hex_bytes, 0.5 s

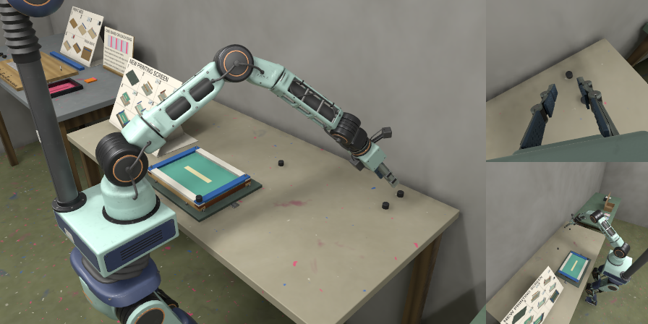R 414 787 1171, 57 77 29, 45 0 -89, 47. Base. Camera 879, -2 52 85, 100 4 0

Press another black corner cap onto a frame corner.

8DA846A39800800800A95800800800
